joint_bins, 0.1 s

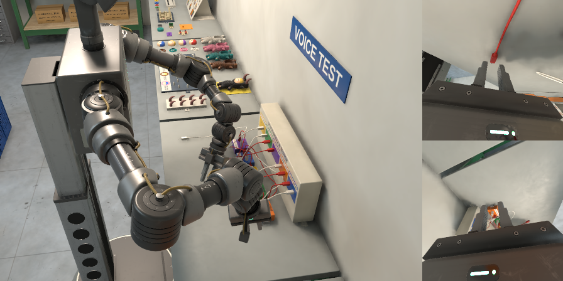R joints 85 78 -95 114 -61 -3 44, 452 -441 212, 26 24 -94, -96 19 -22, 24. L joints 64 6 -99 76 -60 10 20, 387 -39 39, -41 -38 -83, 68 -74 0, 24. Torso joints 844. Base. Camera 180 -1137 1086, 16 78 -60, 98 -20 0

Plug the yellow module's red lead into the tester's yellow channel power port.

128 128 128 128 128 128 128 55 126 127 127 125 129 128 126 55 128 128 128 128
